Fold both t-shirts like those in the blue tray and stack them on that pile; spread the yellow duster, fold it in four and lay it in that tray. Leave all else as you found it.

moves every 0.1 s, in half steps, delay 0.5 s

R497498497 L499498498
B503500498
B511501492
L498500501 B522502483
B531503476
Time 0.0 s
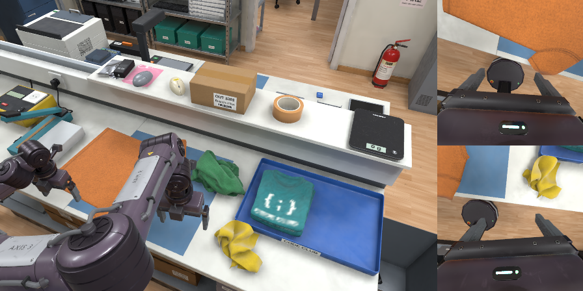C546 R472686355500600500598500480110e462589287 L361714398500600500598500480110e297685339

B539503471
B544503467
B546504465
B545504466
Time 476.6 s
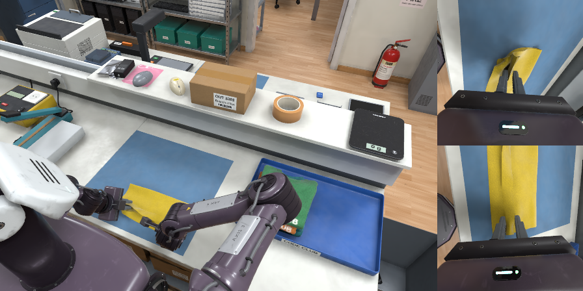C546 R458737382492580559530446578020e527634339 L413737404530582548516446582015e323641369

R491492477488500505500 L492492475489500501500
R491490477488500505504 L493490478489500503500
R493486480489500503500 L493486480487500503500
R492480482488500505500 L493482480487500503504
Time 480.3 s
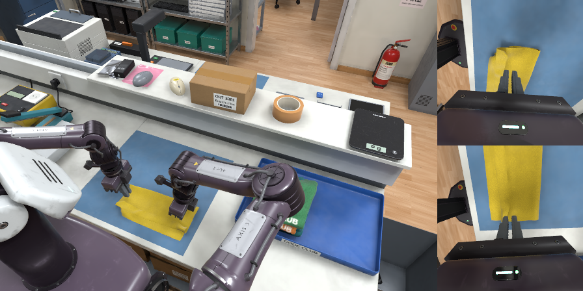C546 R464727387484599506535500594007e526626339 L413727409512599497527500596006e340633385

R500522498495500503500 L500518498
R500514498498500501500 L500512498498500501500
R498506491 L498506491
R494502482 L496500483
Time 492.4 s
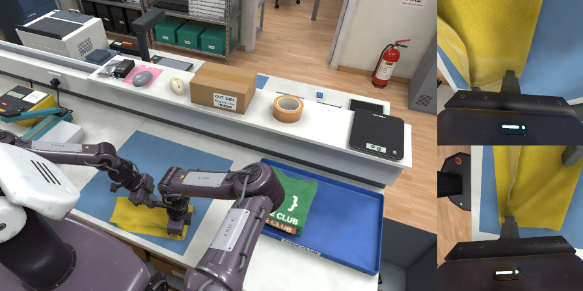C546 R461741378495600501512500599000e518632344 L440741406547588495512500599000e345644387

R472498503501500504500
R477500502501500504500e484498506
R487500501e491498504
R496498499
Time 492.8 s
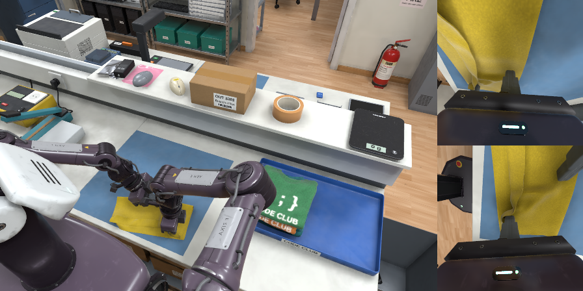C546 R455741379495600501512500599000e513633346 L440741406547588494512500599000e345644387

hold
hold
hold
hold
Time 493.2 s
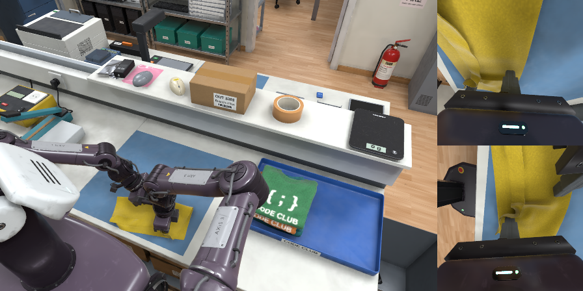C546 R449741380492600501512500599000e510634348 L440741406547588494512500599000e345644387

R501494496500504500500
R501490496500508500514
R503486497500508500508
R503486495500508500517
R502486490
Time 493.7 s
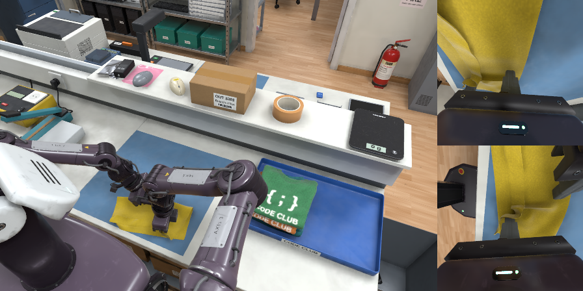C546 R448741381491600501512500599000e510634348 L440741406547588494512500599000e345644387

R501486488500502500528
R500486484
R499490481
R497498479
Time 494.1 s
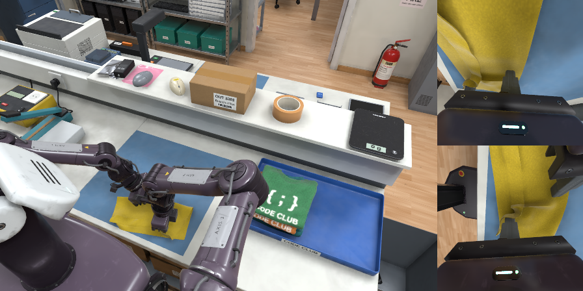C546 R448739380491600502516500599000e511633347 L440741406547588494512500599000e345644387

R499506481
R499512487
R501514496
R500514498
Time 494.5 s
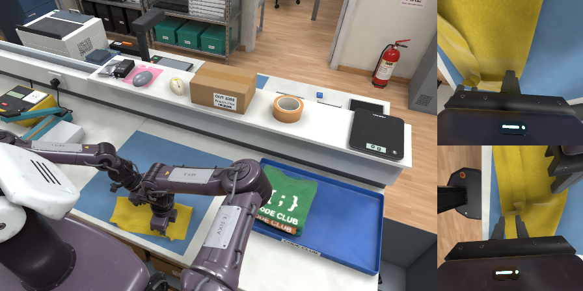C546 R449736378492600502518500598028e512632347 L440741406547588494512500599000e345644387

R500514498
R500514498
R500512498
hold
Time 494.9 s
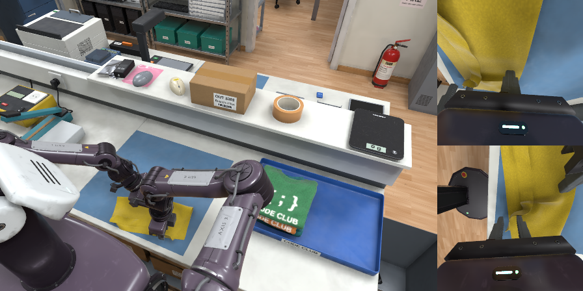C546 R448738375492600502518500598028e513632346 L440741406547588495512500599000e345644387

hold
hold
hold
R502500499500500500494
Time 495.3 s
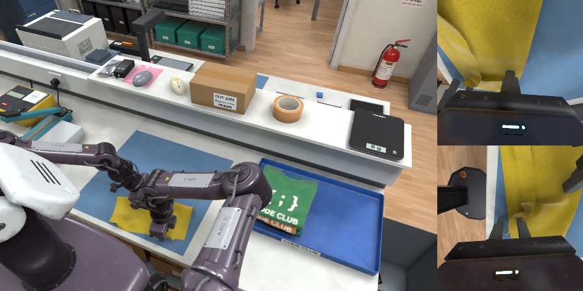C546 R448741375492600502518500598028e512635347 L440741406547588494512500599000e345644387

hold
R500502498
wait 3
R501500496500500502495
hold
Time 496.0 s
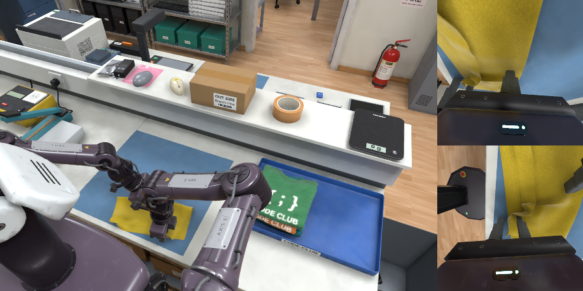C546 R448742375492600502518500598028e512635347 L440741406547588495512500599000e345644387

R501502496500500500497
hold
R501500496500500500495
hold
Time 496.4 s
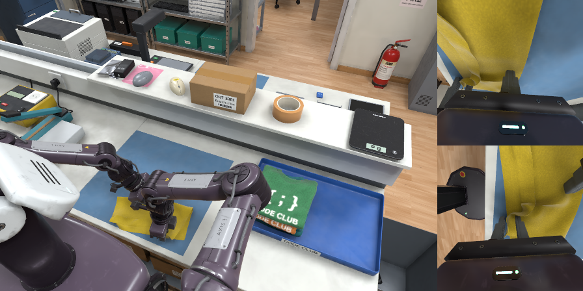C546 R448742375492600502518500598018e512635347 L440741406547588495512500599000e345644387

R501502496
hold
R501500496498500500497
R501502496498500500497
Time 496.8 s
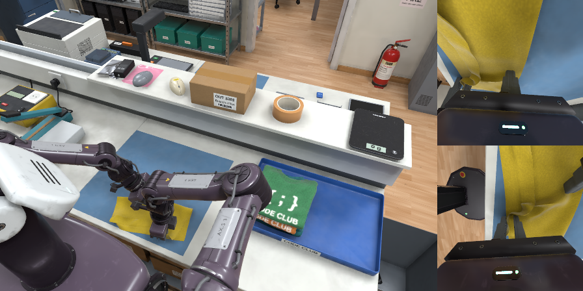C546 R448742375492600502518499598011e512635347 L440741406547588495512500599000e345644387

hold
hold
R501502496500500502495
hold
R499502496500500500500
